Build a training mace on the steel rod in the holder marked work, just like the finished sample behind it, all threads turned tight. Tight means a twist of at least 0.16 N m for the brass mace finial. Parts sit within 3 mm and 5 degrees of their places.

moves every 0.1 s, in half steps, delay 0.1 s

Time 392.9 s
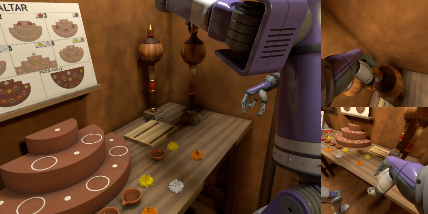C522 R597600476484591461408500539028t515517624i515577626m506543575r490540566e699546468 L541521544500600499506499400019t524470624i524433625m505437624r490460560e509488455

L497500500501604499500t491468486r500499497
L499500501501598499500
L501500501500590500500t489469486m501510495r500499498
L504500498500562500500t488469486i497520493m501508496
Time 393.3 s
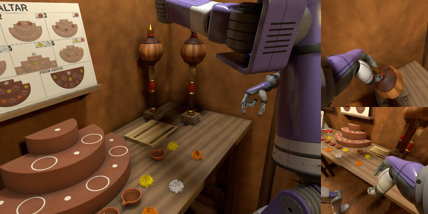C522 R596600476484591461408500539028t515517624i515577626m506543575r490540566e699546468 L540521544501600499433500426016t527468623i524432626m505442623r490459557e513496459

L506498497501528501500t484470487i497522493r500499499
Lt481470486m501505497r500499499
L503498497
Lt487474489i498519494m500504498
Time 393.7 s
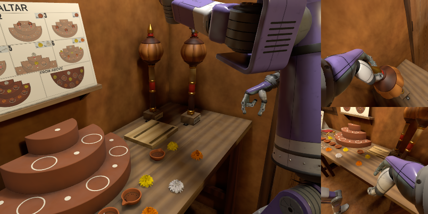C522 R596600476484591461408500539028t515517624i515577626m506543575r490540566e699546468 L541521544501600500425501434015t529467623i524431626m505443623r490457556e515496461

Lt492490497i499508498m500502499
Lt500501500i500499500m500499500
hold
Lt498502500i500499500m500497500
Lt498502500i500498500m500496500
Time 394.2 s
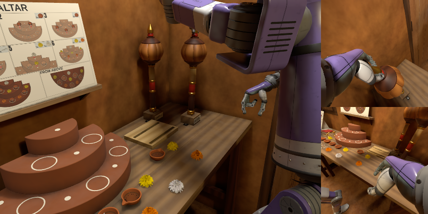C522 R597600476484591461408500539028t515517624i515577626m506543575r490540566e699546468 L541521544501600500425501434018t532469623i523429626m505442623r490457555e516496461

Lt497505501i500496500m500493501r500501501
Lt491513501i500491500m501484502r500501505
Lt488517501i500487499m502476501r500501506
Lt490516501i500488500m501480501r500500507
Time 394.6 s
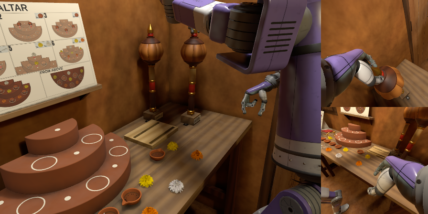C522 R597600476484591461408500539028t515517624i515577626m506543575r490540566e699546468 L541521544500600500424500435037t525478624i523422626m505430625r490458558e516496461

Lt493510500i500494499m501490500r500501505
Li501500500r500501504
Li500502500
hold
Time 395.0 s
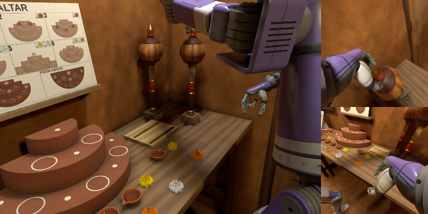C522 R597600476484591461408500539028t515517624i515577626m506543575r490540566e699546468 L541521544500600500424500435061t516490624i524415625m507415625r490459565e516496461

Lt499500500r500500501
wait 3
L500498500
L500480500
L500456500
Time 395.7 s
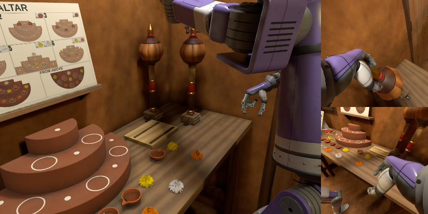C522 R597600476484591461408500539028t515517624i515577626m506543575r490540566e699546468 L541520544500600500424500435060t515491624i523416625m507415625r490459566e516495461

L501434499
L501424499
L504436493500498500500
L511466480499494499500
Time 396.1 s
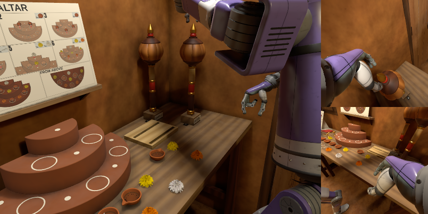C522 R597600476484591461408500539028t515517624i515577626m506543575r490540566e699546468 L541506543501600500424501435060t515491624i523416625m507415625r490459566e524487462

L509492470499492499500e433508473
L507500466499494499500e434508468
L513500466499494499500
L518508460499492499500
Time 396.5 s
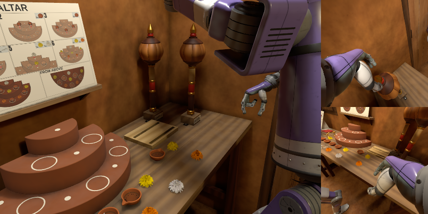C522 R596600476484591461408500539028t515517624i515577626m506543575r490540566e699546468 L543504537501600499428500431060t515491624i523416625m507415625r490459566e515486458

L524522443499488499500
L524542427497484497500
L527554418496480496500
L534562414497478494500e436524440
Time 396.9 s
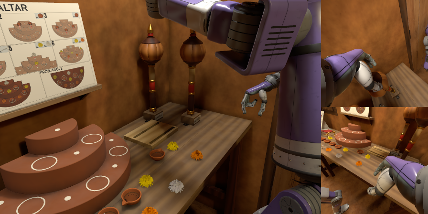C522 R596600476484591461408500539028t515517624i515577626m506543575r490540566e699546468 L549512522502600498437500423060t515491624i523416625m507415625r490459566e498492447

L535572415497478494500
L531576420497478494500
L529586423494476495500
L526590428494476495500
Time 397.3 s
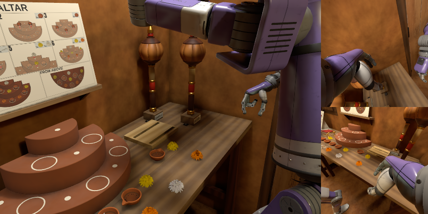C522 R597600476484591461408500539028t515517624i515577626m506543575r490540566e699546468 L555525507505600498449501414060t515491624i523416625m507415625r490459566e489496438

L525594438497476494500
L522596444497476494500
L520602450497476494500e488540483
L516608457498476496500
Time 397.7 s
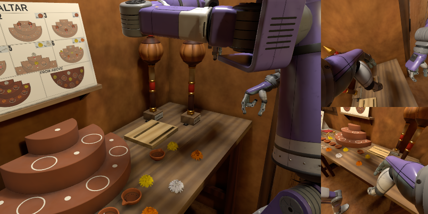C522 R597600476484591461408500539028t515517624i515577626m506543575r490540566e699546468 L560546494510599497465500406060t515491624i523416626m507415625r490459566e484504431

L514610464498478496500
L510610471498478496500
L508616477498476496500
L505614483498478496500e510572495
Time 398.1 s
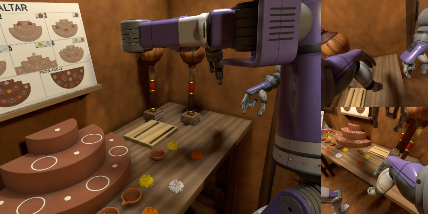C522 R597600476484591461408500539028t515517624i515577626m506543575r490540566e698546468 L563572486514599498484500401060t515491624i523416626m507415625r490459566e484521429

L504614487498478496500e512572493
L501616493501478496500e515576490
L501616496501480496500e519576488
L500614497500480497500e522574485
